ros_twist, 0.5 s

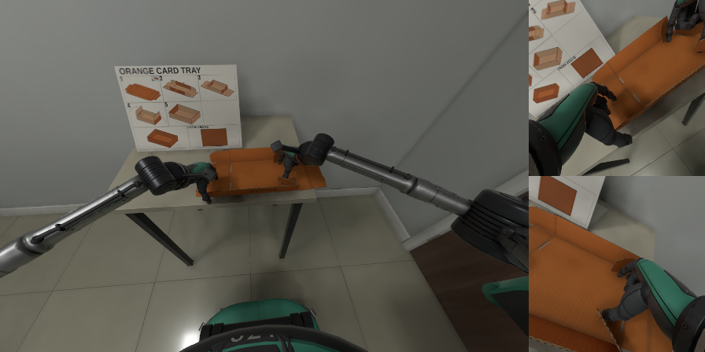R 557 -123 16, 0 24 -97, 100 -3 -1, 51, tips 15 2 125, 15 92 126, 6 44 71, -10 40 63, -21 39 57. L 491 118 28, 0 -17 -99, -99 17 -3, 53, tips 15 0 125, 15 -94 125, 7 -43 74, -10 -41 66, -21 -39 60. Camera 136 -8 490, 64 -8 -76, -10 -99 1

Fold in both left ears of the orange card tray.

right_twist: {linear: {x: 0.000, y: 0.000, z: 0.000}, angular: {x: 0.00, y: 0.00, z: 0.00}}
right_gripper: {position: 0.051}
right_thumb: {thumb_x: -0.002, thumb_y: 0.005, thumb_z: 0.001}
right_index: {index_x: 0.000, index_y: -0.003, index_z: 0.001}
right_middle: {middle_x: 0.000, middle_y: 0.000, middle_z: 0.000}
right_ring: {ring_x: -0.002, ring_y: 0.000, ring_z: 0.000}
right_little: {little_x: -0.001, little_y: 0.000, little_z: 0.000}
left_twist: {linear: {x: 0.002, y: 0.000, z: -0.002}, angular: {x: 0.00, y: 0.00, z: 0.00}}
left_gripper: {position: 0.053}
left_thumb: {thumb_x: 0.000, thumb_y: 0.000, thumb_z: 0.000}
left_index: {index_x: 0.000, index_y: 0.000, index_z: 0.000}
left_middle: {middle_x: 0.000, middle_y: 0.000, middle_z: 0.000}
left_ring: {ring_x: 0.000, ring_y: 0.000, ring_z: 0.000}
left_little: {little_x: 0.000, little_y: 0.000, little_z: 0.000}
